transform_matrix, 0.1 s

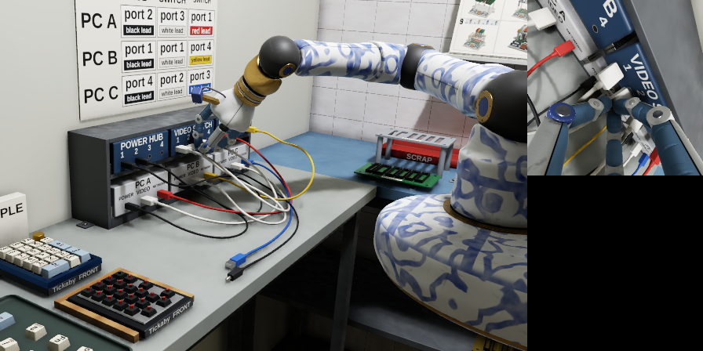R 616 42 120, 65 3 -76, 43 -84 33, 6, tips 0 -13 146, 6 4 146, -11 5 146. Base. Camera -35 862 383, 50 -82 -29, -84 -54 6
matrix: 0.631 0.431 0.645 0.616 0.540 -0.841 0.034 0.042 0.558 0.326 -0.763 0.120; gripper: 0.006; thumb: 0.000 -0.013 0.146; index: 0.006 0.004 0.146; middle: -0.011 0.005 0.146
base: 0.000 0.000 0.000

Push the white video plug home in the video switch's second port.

matrix: 0.631 0.432 0.644 0.618 0.540 -0.841 0.035 0.042 0.557 0.325 -0.764 0.119; gripper: 0.000; thumb: 0.000 -0.008 0.145; index: 0.000 0.000 0.143; middle: -0.003 0.002 0.143
